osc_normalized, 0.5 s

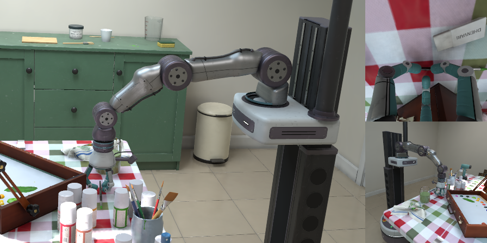R 547 23 750, 0 0 -100, 58 81 0, 19, tips 0 -16 111, 14 8 111, -14 8 111. Camera 746 1566 1483, -25 -92 -31, -97 24 8

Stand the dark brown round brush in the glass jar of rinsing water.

[-0.004, 0.002, -0.064, 0.000, 0.000, 0.000, 0.76, 0.000, 0.033, -0.003, -0.027, -0.013, -0.001, 0.027, -0.013, -0.002]
